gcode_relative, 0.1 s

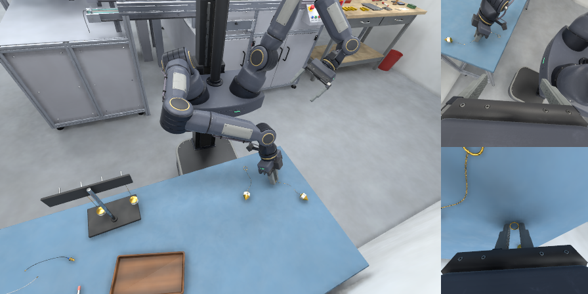R 559 91 15, 41 28 -87, -57 82 -1, 19. L 289 292 242, 13 -67 -73, -93 -34 14, 110. Camera 869 -320 724, -57 27 -77, 30 95 10

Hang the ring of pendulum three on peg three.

T1 G91 G1 X-1.3 Y-0.5 Z0.9 A2.1 B-2.6 C0.1 S10.6
T2 G91 G1 X0.0 Y-0.5 Z0.2
